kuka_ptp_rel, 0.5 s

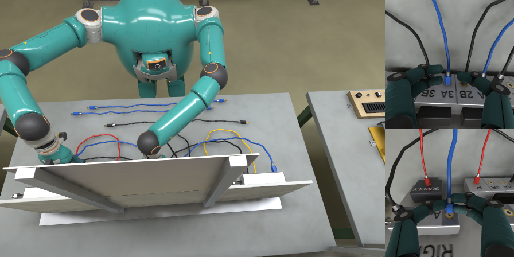R joints 108 66 -72 78 91 -84 -55, 639 -268 187, 29 2 -96, -4 100 1, 8, tips 0 -14 130, 12 10 130, -12 13 132. L joints 117 28 -92 57 101 -76 -38, 628 9 84, 15 0 -99, 0 100 0, 23, tips 0 21 129, 12 -19 131, -12 -19 131. Torso joints 437. Base. Camera 847 102 931, -43 6 -90, 7 100 3

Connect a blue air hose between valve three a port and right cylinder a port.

R: PTP_REL {A1 0.12, A2 -1.63, A3 0.00, A4 -3.25, A5 -0.23, A6 -0.01, A7 -1.69}
R: GRIP(0.0)
R: SET_thumb({thumb_x 0.0, thumb_y 3.0, thumb_z -2.4})
R: SET_index({index_x 0.0, index_y -2.2, index_z -2.0})
R: SET_middle({middle_x 0.0, middle_y -2.1, middle_z -1.5})
L: PTP_REL {A1 -0.05, A2 -0.13, A3 0.01, A4 -0.27, A5 0.02, A6 -0.02, A7 -0.15}
L: GRIP(22.9)
